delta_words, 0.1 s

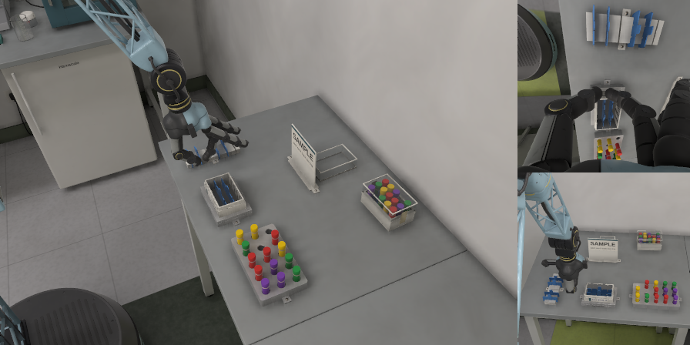R -200 806 932, 14 99 5, 91 -15 39, 4, tips 0 -14 175, 30 121 160, 0 12 177, -30 119 162. Base. Camera 910, -4 68 73, 100 5 0

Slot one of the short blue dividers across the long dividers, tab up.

R left 27 away 45 tipaway 0 open 1t500499501i500504496m500501501r500506494
